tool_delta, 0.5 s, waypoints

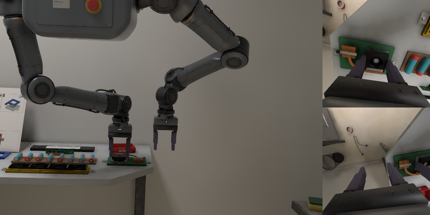R 30 378 1523, 0 100 0, -100 0 -8, 61. L -153 422 1550, 0 100 0, -100 0 -8, 57. Base. Camera 460, 1 14 99, 100 -5 0

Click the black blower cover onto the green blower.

L499500513500500500490 B500500500
